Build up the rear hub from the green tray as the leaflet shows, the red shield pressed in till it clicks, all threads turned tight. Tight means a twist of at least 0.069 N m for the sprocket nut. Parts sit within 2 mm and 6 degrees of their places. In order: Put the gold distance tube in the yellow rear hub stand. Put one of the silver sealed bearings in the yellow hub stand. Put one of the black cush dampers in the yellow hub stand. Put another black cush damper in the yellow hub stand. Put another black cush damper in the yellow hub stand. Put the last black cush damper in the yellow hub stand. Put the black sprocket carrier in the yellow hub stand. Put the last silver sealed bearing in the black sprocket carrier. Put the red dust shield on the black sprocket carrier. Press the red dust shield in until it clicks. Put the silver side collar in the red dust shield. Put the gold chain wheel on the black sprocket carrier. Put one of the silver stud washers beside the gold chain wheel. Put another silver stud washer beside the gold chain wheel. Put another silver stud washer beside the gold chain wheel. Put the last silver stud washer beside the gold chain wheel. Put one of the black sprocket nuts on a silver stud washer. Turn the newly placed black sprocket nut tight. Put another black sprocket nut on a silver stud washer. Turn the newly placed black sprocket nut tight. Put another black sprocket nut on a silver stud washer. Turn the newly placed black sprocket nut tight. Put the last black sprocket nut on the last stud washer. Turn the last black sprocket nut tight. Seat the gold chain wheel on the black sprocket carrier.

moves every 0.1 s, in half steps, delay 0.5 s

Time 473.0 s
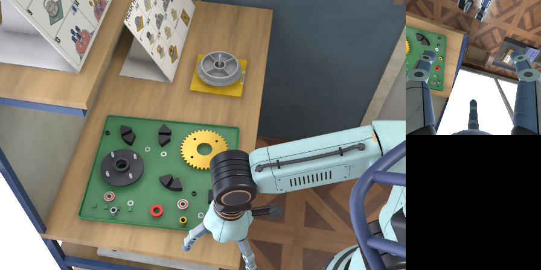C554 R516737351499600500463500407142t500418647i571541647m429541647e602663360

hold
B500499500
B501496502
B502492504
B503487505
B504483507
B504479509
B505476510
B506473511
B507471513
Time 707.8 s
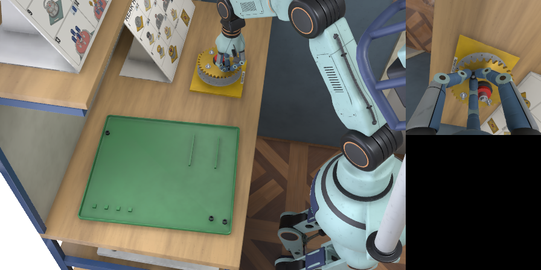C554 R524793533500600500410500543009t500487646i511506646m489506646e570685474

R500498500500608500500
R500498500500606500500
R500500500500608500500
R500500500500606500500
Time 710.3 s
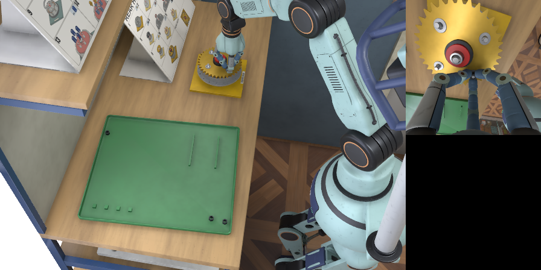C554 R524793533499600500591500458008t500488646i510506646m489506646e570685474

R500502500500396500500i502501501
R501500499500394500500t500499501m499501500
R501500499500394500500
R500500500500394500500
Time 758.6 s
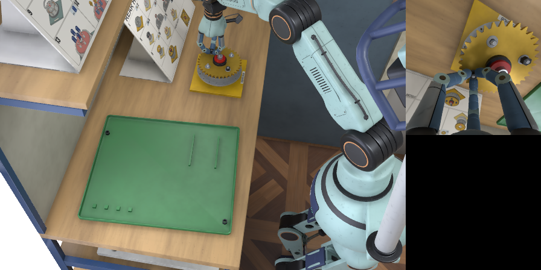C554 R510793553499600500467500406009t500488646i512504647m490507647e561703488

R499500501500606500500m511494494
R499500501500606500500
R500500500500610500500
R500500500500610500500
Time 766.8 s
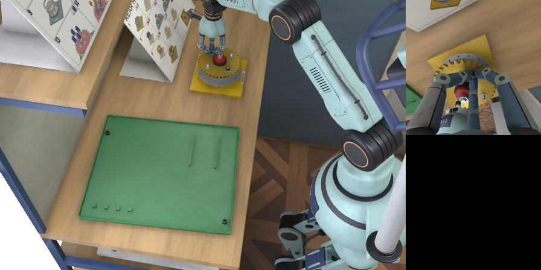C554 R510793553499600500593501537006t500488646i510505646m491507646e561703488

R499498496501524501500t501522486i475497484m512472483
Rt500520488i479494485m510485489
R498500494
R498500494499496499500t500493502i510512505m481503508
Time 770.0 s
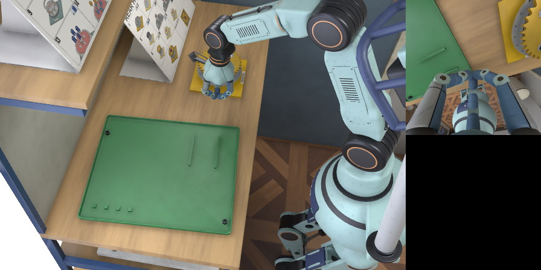C554 R515783489499600501585500553001t500490645i507503645m493503645e575673451

R504498371497448500500
R505500370497448500500i501501500
R505500373497450500500
R503500374497456500500
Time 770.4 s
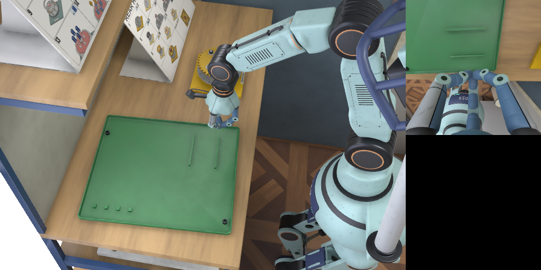C554 R517783461499600501558500582001t500490646i507504645m493504645e582668440

R503500377499460499500
R504502390499466499500
R501506408497474500500
R500520436497482500500
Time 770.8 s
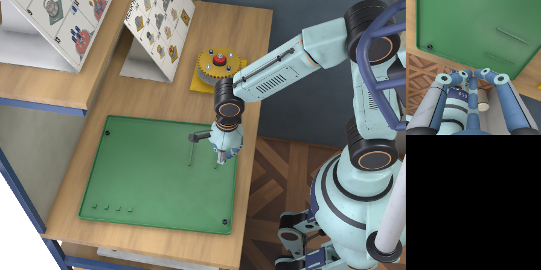C554 R519783432499600501521499598005t500489647i509505647m491505647e587666433

R498536462497490500500
R497556481
R498566494
R499552501
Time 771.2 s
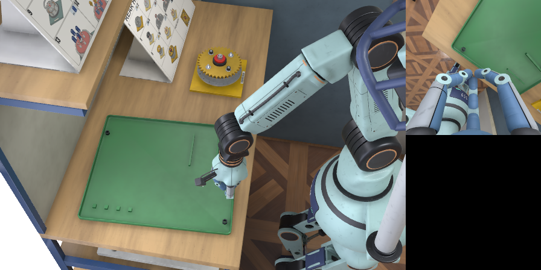C554 R521783407499600501492499600006t500489647i510505646m491505647e586666429

R501532501500500500500
R500516500
hold
hold
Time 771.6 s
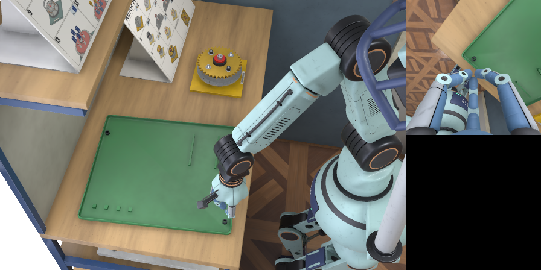C554 R521793399500600500485500599006t500489647i510505646m491505647e580669425

hold
hold
hold
hold
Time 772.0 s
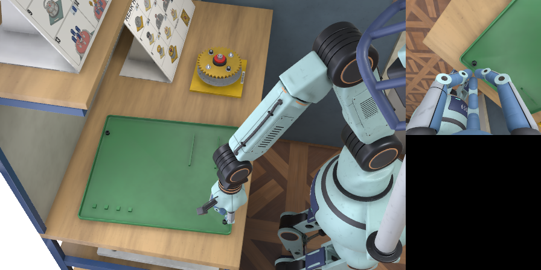C554 R521799399500600500485500599006t500489647i510505646m491505647e574671423

R500504500
R497512500
R494522500
R494530500
R497534500
R500532500
R500524500
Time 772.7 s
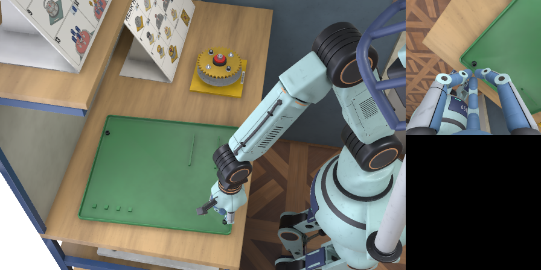C554 R521800399500600500486500599006t500489647i510505646m491505647e574671423

R500514500
R499508501
hold
R496502501
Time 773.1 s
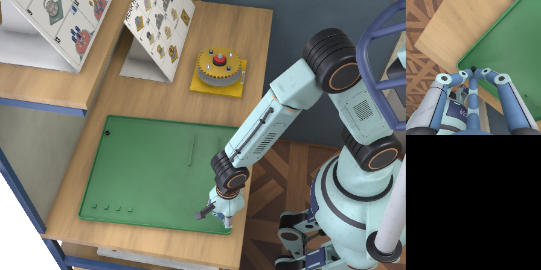C554 R520807399500600500486500599006t500489647i510505646m491505647e569674421

R494502502
R494502502
R494500502m500501500
R490500504
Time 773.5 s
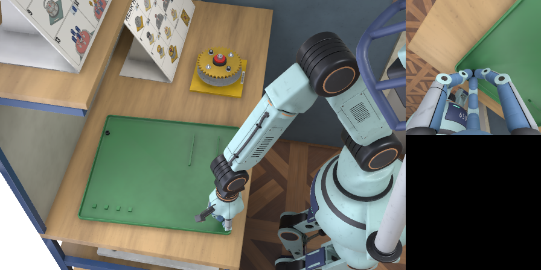C554 R520810399500600500486500599006t500489647i510505646m491505647e566676420

R487500506
R488500505
R494500502
R497496500
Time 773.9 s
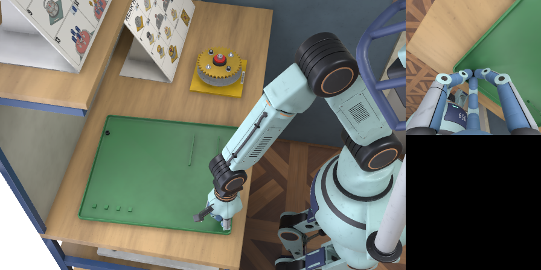C554 R519810400500600500486500599006t500489647i510505646m491505647e565676420

R500492500
R501488499
R501488499
R501494499
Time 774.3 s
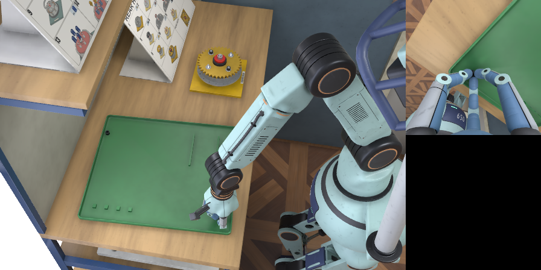C554 R516810401500600500486500599006t500489647i510505646m491506647e564677421

hold
R500500500
hold
R500496500t500494500i505503500m495503500
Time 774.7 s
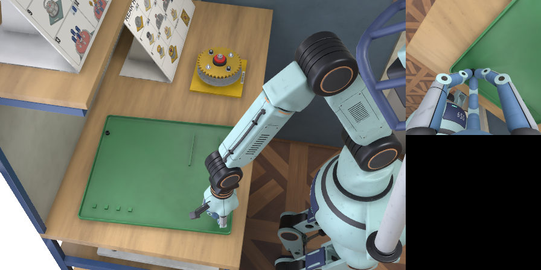C554 R516808401500600500486500599006t500489647i510505646m491506647e565676421

R500484500499492499500t500493500i506504500m494503500
R501472499499482499500
R503472500500466500500
R503482500500456500500
R501492499500464500500
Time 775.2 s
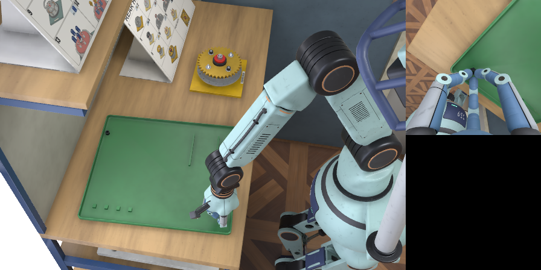C554 R517807401500600500486500599006t500489647i510505646m491506647e566676421

R501498499500476500500
R503500500500488500500
R500500500500496500500
hold
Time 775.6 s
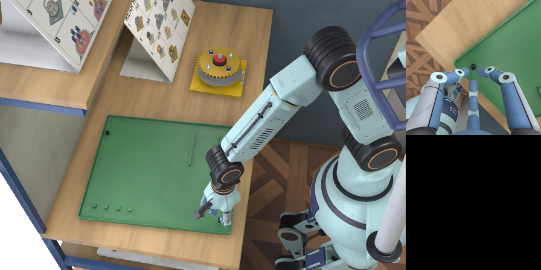C554 R517802401500600500467500594019t500482647i515509646m485509647e569674422

hold
hold
hold
hold
